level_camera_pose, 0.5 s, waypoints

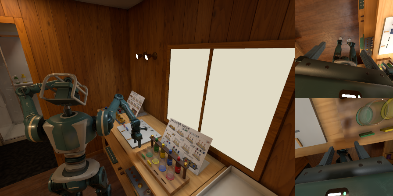R -88 769 946, 3 100 2, 56 0 -83, 64. L -695 458 1140, 0 100 0, 99 0 16, 110. Base. Camera 893, 0 34 94, 100 0 0
R478692487503600502556500417064 L326615535500600500599500516110 B500500500

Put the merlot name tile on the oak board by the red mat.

R453696529502600502555501416064
